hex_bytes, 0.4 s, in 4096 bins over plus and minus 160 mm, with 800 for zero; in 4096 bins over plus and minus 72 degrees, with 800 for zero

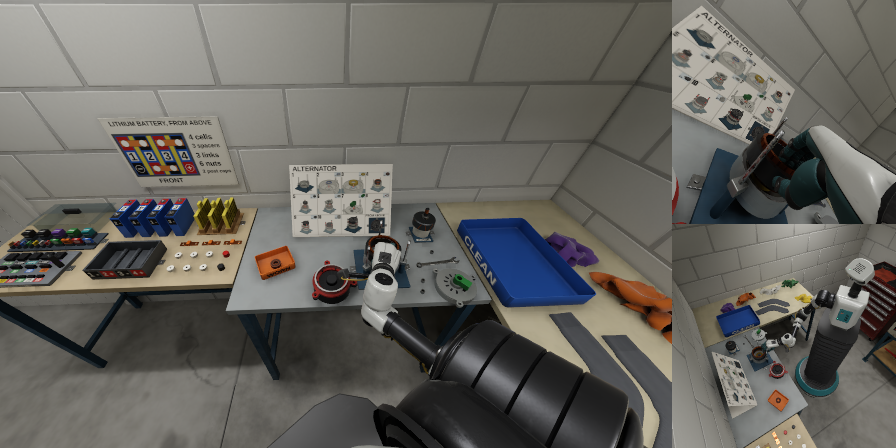R 145 614 519, 15 84 52, 23 -54 81, 13, tips 15 33 123, 21 61 126, 4 61 126, -12 71 121, -28 57 109. Base. Head -37 41. Camera 733, 0 66 75, 100 0 0

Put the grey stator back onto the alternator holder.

8037D6863800800800FFF800800800800800800800800800800800800800800800800800800800800
